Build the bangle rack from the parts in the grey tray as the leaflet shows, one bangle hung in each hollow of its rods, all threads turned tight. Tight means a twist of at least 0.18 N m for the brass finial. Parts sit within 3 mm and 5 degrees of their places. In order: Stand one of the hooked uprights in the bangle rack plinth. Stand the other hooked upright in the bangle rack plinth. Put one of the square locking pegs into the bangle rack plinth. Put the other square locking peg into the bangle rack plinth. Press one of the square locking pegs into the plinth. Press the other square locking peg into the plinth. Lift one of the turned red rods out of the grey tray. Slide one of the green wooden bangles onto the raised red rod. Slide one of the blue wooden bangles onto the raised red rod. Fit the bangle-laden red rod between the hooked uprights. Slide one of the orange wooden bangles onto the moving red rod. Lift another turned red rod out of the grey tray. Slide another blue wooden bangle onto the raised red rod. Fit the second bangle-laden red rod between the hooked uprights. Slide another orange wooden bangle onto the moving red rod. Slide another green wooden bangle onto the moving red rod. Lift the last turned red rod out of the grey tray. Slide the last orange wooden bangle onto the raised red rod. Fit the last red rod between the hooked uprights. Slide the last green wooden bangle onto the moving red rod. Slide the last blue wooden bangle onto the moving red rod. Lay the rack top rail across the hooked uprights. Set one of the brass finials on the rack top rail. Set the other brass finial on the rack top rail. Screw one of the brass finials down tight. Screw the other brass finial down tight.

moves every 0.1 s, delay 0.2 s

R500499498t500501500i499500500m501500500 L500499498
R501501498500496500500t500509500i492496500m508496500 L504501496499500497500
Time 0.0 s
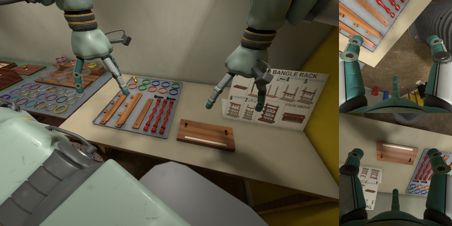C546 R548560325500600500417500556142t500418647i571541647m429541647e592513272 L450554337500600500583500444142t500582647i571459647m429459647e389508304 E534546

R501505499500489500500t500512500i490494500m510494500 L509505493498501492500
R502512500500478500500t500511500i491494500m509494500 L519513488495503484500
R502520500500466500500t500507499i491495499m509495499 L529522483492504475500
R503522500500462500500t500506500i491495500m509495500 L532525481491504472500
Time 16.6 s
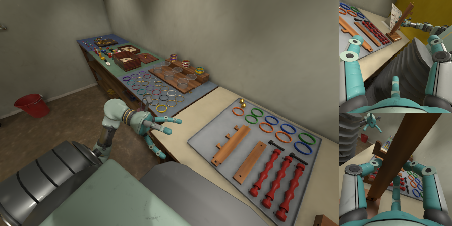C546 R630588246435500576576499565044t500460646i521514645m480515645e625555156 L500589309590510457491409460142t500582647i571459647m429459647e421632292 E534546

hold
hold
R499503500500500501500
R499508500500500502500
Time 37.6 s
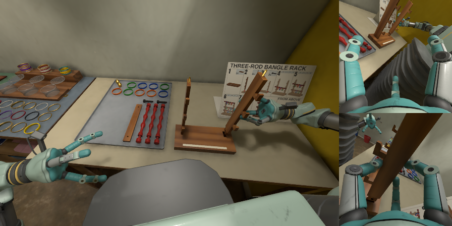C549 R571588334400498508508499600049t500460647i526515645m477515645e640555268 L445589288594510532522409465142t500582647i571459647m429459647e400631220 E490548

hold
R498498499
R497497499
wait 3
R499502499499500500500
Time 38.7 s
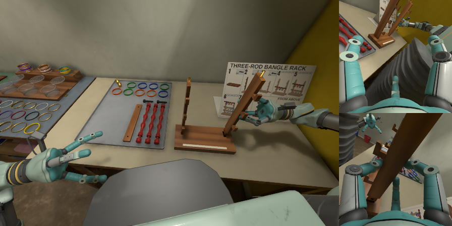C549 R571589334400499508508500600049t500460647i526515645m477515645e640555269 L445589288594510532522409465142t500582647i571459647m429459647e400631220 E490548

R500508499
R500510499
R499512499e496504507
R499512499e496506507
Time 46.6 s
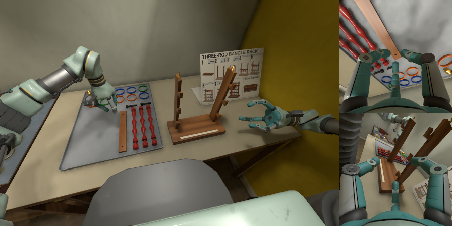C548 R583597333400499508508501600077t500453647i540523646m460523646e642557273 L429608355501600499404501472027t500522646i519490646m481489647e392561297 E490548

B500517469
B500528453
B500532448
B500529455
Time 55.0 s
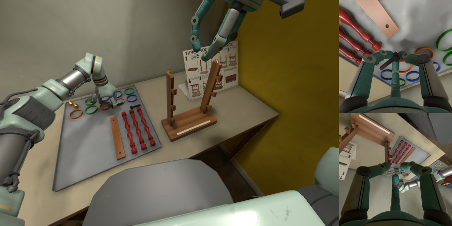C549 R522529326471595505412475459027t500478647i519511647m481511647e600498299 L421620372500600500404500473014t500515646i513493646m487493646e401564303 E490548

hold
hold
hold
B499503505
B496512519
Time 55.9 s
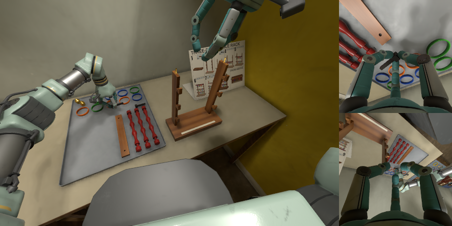C549 R521529325469595504413474459027t500478647i519511647m481511647e597497298 L420620371499600500404499474014t500515646i513493646m487493646e398564302 E490548

L505497500500500500500 B496513519
B499509514
B499517525
L501500500 B498528542
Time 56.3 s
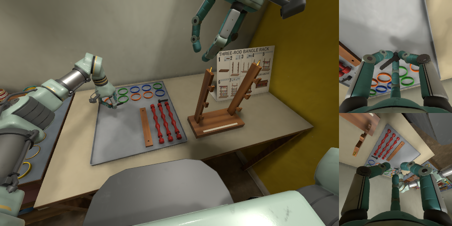C548 R522528325472596505412476459027t500478647i519511647m481511647e605498301 L422620372501600501404501473014t500515646i513493646m487493646e405564305 E490548

B498535549
B498533545
B499522529
B500511515
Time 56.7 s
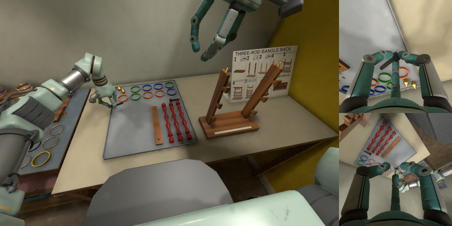C549 R520529325470595504413474459027t500478647i519511647m481511647e597497299 L419620371499600500404499473014t500515646i513493646m487493646e398564302 E490548

B501512517
B501522532
B501532546
B502535548
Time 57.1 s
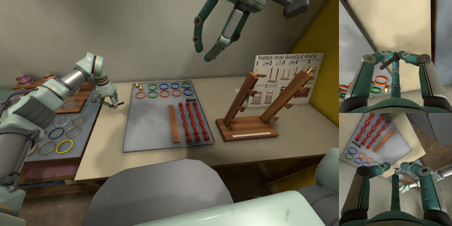C549 R523529326470595505412475459027t500478647i519511647m481511647e602498299 L422620372500600500404500474014t500515646i513493646m487493646e402564304 E490548

B502529538
B501516520
B501510514
B502516524
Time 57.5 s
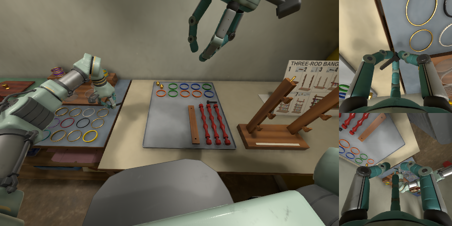C549 R521529325472596505412476459027t500478647i519511647m481511647e603497299 L421621371501600500404501473014t500515646i513493646m487493646e404564303 E490548

B503528540
B503535548
Lt500493497 B503533545
B503523529
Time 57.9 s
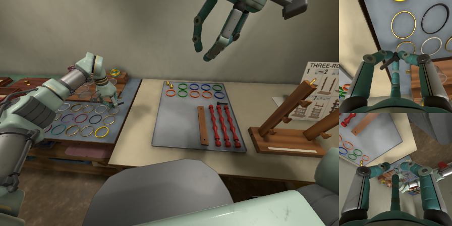C549 R522529326468595505413473459027t500478647i519511647m481511647e596498299 L419619372498600500404498474014t500515646i513493646m487493646e396564304 E490548

B503511515
Lt500492496i491505495m510506495 B506510517
B511518533
B515528546
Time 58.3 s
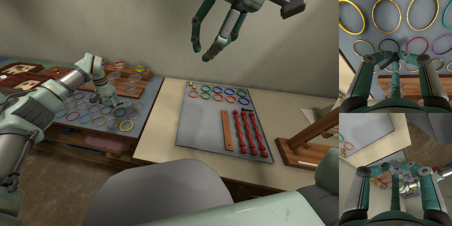C549 R523529325472596505412476459027t500478647i519511647m481511647e606498299 L423621372502600500404502473013t500515646i513493646m487493646e406564303 E490548

B516531548
B514526539
Lt500494497i493505496m509506495 B508514521
hold
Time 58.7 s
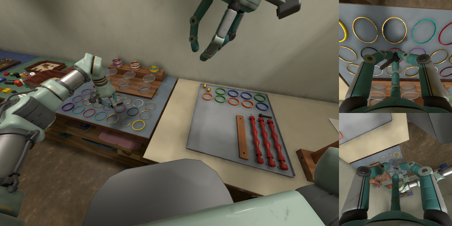C549 R520529326470595504412475459027t500478647i519511647m481511647e598497300 L419620372500600500404500473013t500515646i512493646m487493646e399564303 E490548

hold
hold
hold
hold
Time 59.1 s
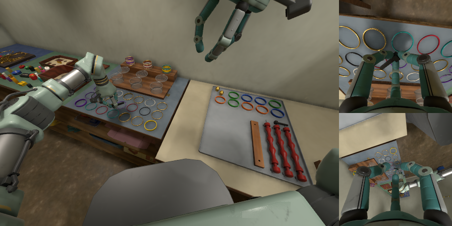C549 R524529325470595505412475459027t500478647i519511647m481511647e603498298 L422619371500600501404500473013t500515646i512493646m487493646e402564303 E490548

hold
hold
hold
hold
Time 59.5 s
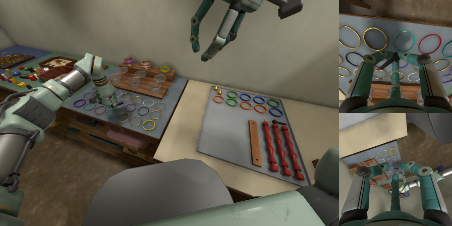C549 R521529326471596504412475459027t500478647i519511647m481511647e601498299 L421621372500600500404500473013t500515646i512493646m487493646e402564303 E490548

hold
hold
R506505501499504499500
R516512503499509499500
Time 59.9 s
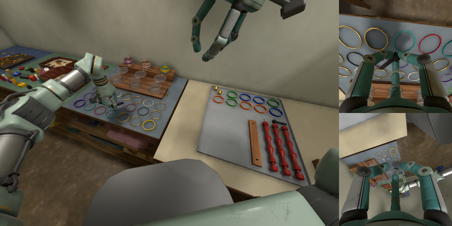C549 R522529325470595505412475459027t500478647i519511647m481511647e600498299 L421620372500600500404500473013t500515646i512493646m487493646e401564304 E490548

R533523506497517499500
R547532510496524499500
R557540512495529498500
R560544514495532497500
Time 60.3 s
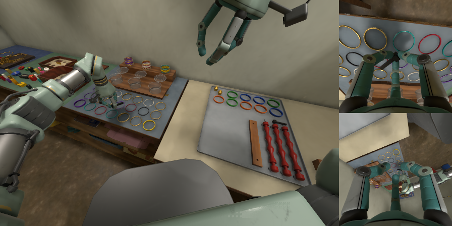C549 R527533327472596506409475468027t500478647i519511647m481511647e606501298 L421620372500600500404500473013t500515646i512493646m487493646e402564303 E490548

R561545514495533497500
R560545514495533497500
R561545514494533497500
R561545514494532497500e525531481
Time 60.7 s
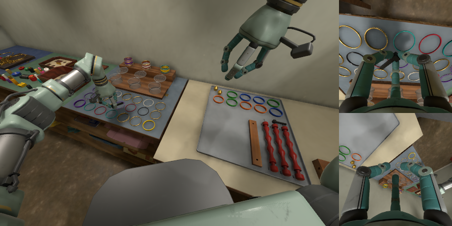C549 R548548332477597510403476506027t500478647i519511647m481511647e619513292 L421620372500600500404500473013t500515646i512493646m487493646e401564303 E490548

R561545515494533497500
R560544515495533496500
R560544514495533496500
R561544514495532496500
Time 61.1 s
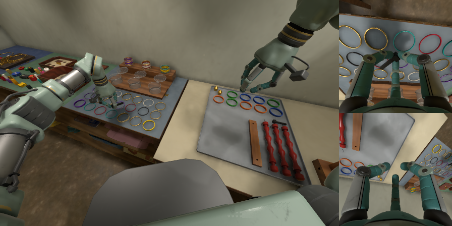C549 R570565338484598510413481545027t500478647i519511647m481511647e629525285 L421620372500600500404500473013t500515646i512493646m487493646e401564303 E490548

R561544514495532497500
R561545515495533497500
R561545515495533497500
R561544515495533496500
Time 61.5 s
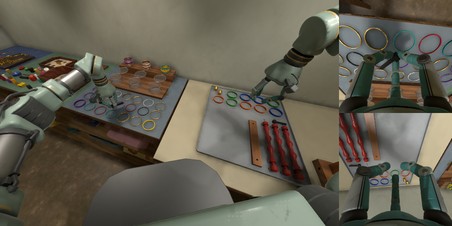C549 R593582343491599508438488577027t500478647i519511647m481511647e635536280 L421620372500600500404500473013t500515646i512493646m487493646e401564303 E490548

R561543515495531496500
R562542515496529496500 Li493504497
R563539515499523495500
R565534515502516493500
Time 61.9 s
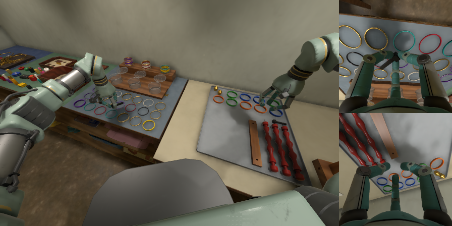C549 R615598349497600503473496596027t500478647i519511647m481511647e636542279 L421620372500600500404500473013t500515646i512493646m487493646e401564303 E490548

R565528515504508492500
R562524514505503491500
R549517512505500492500
R535511509504499494500
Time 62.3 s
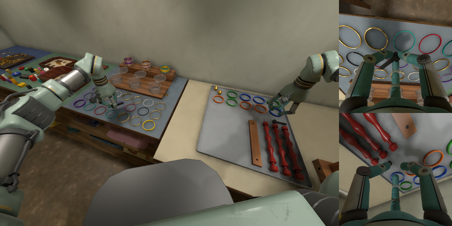C549 R639612355505600503496497600027t500478647i519511647m481511647e635545282 L421620372500600500404500473014t500515646i513493646m487493646e401564303 E490548

R518504505503499497500
R507500501502500498500
hold
hold
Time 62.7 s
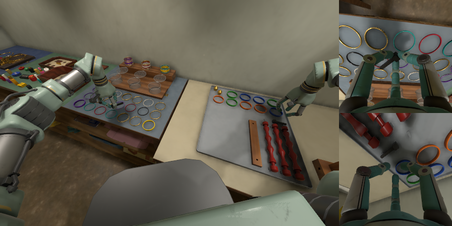C549 R654618358512599507496494600027t500478647i519511647m481511647e633547285 L420620372500600500404500473014t500515646i513493646m487493646e401564303 E490548

hold
R499498499
hold
hold
R498498499
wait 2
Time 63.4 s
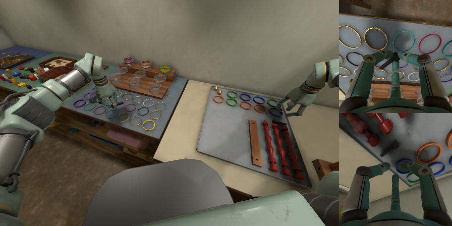C549 R654618359513599508496493600027t500478647i519511647m481511647e633547285 L421620372500600500404500473014t500515646i513493646m487493646e401564303 E490548

hold
R496501497499500502500
R493506494498501504500
R488513490496502506500
R485518488495503508500
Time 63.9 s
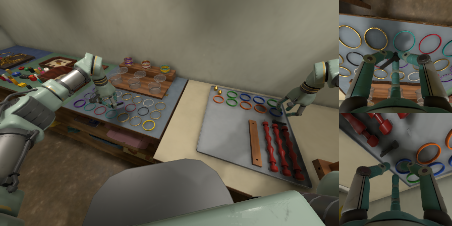C549 R654618359512599508496493600027t500478647i519511647m481511647e633547285 L421620372500600500404500473014t500515646i513493646m487493646e401564303 E490548

R485520488495503508500
R487519489496503507500
R491518493
R495516496
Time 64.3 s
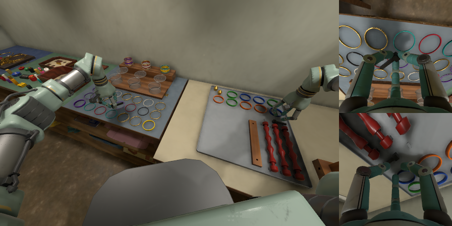C549 R649624355504600502500498600027t500478647i519511647m481511647e633549286 L421620372500600500404500473014t500515646i513493646m487493646e401564303 E490548

R498513498500500501500
R499509499
Re497499506
hold
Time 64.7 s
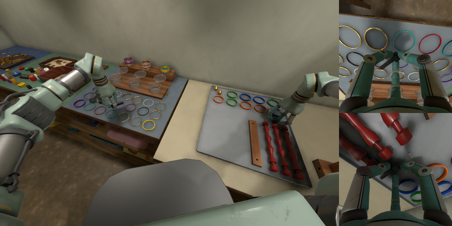C549 R647631354500600500501500600027t500478647i519511647m481511647e632551287 L421620372500600500404500473014t500515646i513493646m487493646e401564303 E490548

R499498498
hold
hold
hold
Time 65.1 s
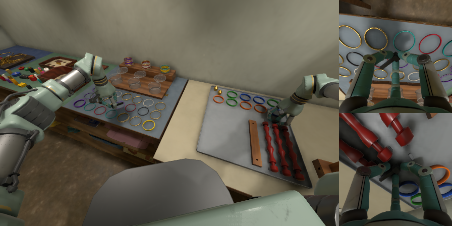C549 R647632354500600500501500600027t500478647i519511647m481511647e632552288 L421620372500600500404500473014t500515646i513493646m487493646e401564303 E490548

hold
Rt500505500i496498500m504498500
hold
Rt500505500i496498500m505497500
Rt500505500i496497500m505497500
Rt500505500i496497500m505497500
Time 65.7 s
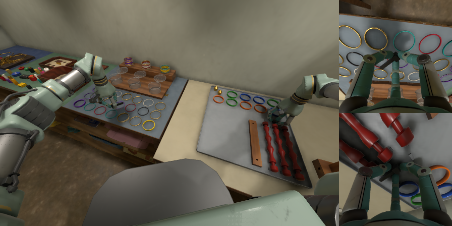C549 R647632354500600500501500600021t500481647i516509647m484509647e632552287 L421620372500600500404500473014t500515646i513493646m487493646e401564303 E490548

Rt500501500i498499500m501500500
Rt500504498i494497497m506497497
Rt500508495i489494493m511494493
Rt500511494i486492491m515491491
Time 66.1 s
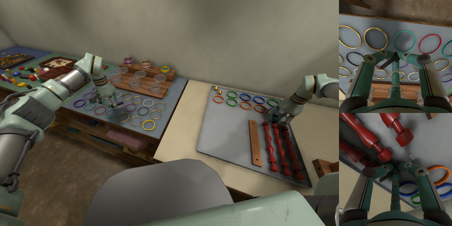C549 R647632354500600500501500600015t500485647i514508647m487508648e632552287 L421620372500600500404500473014t500515646i513493646m487493646e401564303 E490548

Rm514492492
R499495499i487494493 L501498494
R499490499t500506497i491496496m509494495 L505496488500501500500
R498481499 L511494476500502499500
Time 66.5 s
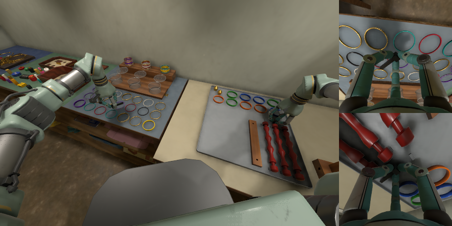C549 R647633354500600500501500600012t500486646i513507646m488507646e632552287 L421620372500600500404500473014t500515646i513493646m487493646e401564303 E490548

R497470499500499500500 L517490463500504499500
R489462503501497501500i490497495 L523488450500505499500
R478459508502493502500 L528486442500506498500
R464459514502489503500 L530486438500506498500t499492496i491505495m511507494
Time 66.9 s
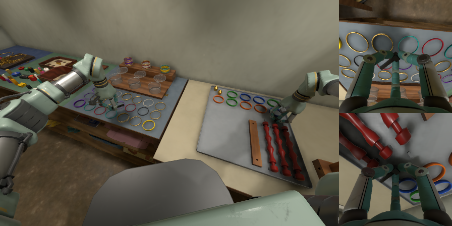C549 R646627354500600500501500600013t500486646i513507646m488507646e633550286 L424618365500600500403500475014t500515646i513493646m487493646e395565300 E490548

R452461519502485504500e490482514 L531485437500506498500t499491496i489506494m512507493
R443462523503483505500 L530485439500506498500t499491496m513508493
R440462524503481506500 L529486442499505498500t499491496i489506494
R439461522503481506500 L524488451499505499500t499491496
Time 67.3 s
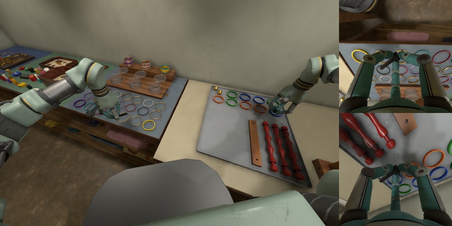C549 R636613359496600502489498599013t500486646i513507646m487507646e632545287 L435613345502600502402502483013t500515646i512493646m487493646e386566293 E490548

R439460518503480506500 L518491463t499491496
R439460513504480505500 L511494477499502499500
R438458508504479505500
R438458504504479504500
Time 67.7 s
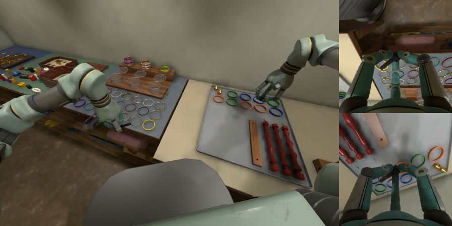C549 R614600367488599504467493594013t500486646i513507646m487507646e627538294 L444609327503600501401503489013t500515646i512493646m487493646e383566290 E490548

R438456502504479504500 L499499498
R438457499505478504500
R439456495505478504500
R440456490505477503500e481475512
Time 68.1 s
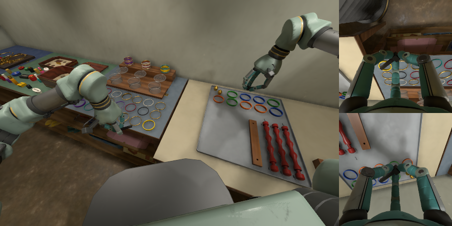C549 R592585370482598505444486582013t500486646i513507646m487507646e622532299 L445609324504600501401504489013t500515646i512493646m487493646e383566290 E490548

R441455485505477503500
R442455481505476502500
R443455478505476502500
R444456474506475502500
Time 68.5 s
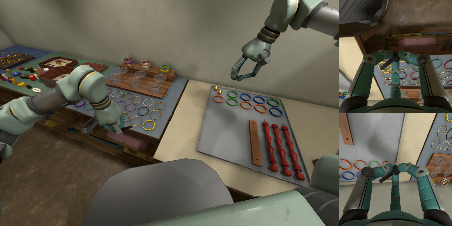C549 R571570367477597505424479562013t500486646i513507646m487507646e616524302 L445609324504600500401504489013t500515646i512493646m487493646e383567290 E490548

R446456469506474502500
R449457464507473502500
R452457460507473501500
R455459456507473501500
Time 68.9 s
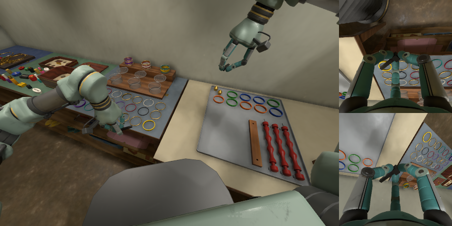C549 R551555359473596504410474534013t500486646i513507646m487507646e611516304 L445609324504600500401504489013t500515646i512493646m487493646e384567290 E490548

R458460452508472500500
R462462449509472500500
R466465448509472500500
R473471454507476500500t500507497m511494494
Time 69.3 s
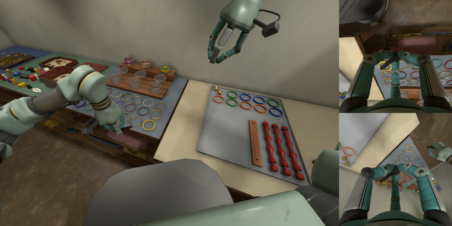C549 R534540344471596504404471500013t500486646i513507646m487507646e605507304 L445609324504600500401504489013t500515646i512493646m487493646e384567290 E490548

R480478465505482500500i490496495m512494494
R488487478503489500500
R494493489
Lt499491496i490507494
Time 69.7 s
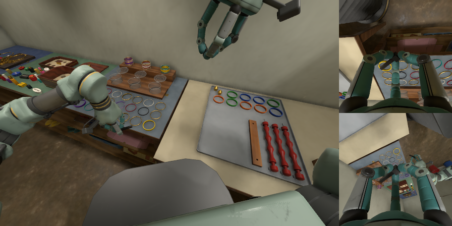C549 R524530328471596505409474468013t500486646i513507646m487507646e601500302 L445609324504600500401504489013t500515646i512493646m487493646e384567290 E490548

R500499498500499501500 Lt499491496
Lt499490496
Lt499490495
hold
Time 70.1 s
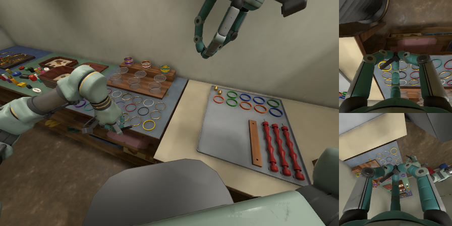C549 R522528326470595504411474464013t500486646i513507646m488507646e600499301 L445609324504600500401504489013t500515646i512494646m488493646e384567290 E490548

hold
R501499499
hold
hold
hold
